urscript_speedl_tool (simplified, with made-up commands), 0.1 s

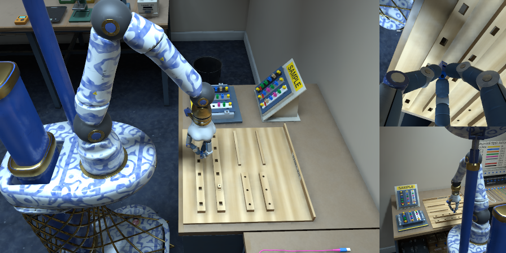R 35 860 731, 1 100 -1, 100 -1 3, 9, tips 0 -11 146, 11 6 147, -12 7 147. Base. Camera 962, -1 71 70, 100 1 0

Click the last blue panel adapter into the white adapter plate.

speedl(in_tool([0.232, 0.052, -0.016, 0.00, 0.00, 0.00]), a=5)
rq_move(255)
set_thumb([0.000, 0.000, 0.000])
set_index([0.000, 0.000, 0.000])
set_middle([0.000, 0.000, 0.000])
set_base([0.000, 0.000, 0.00])
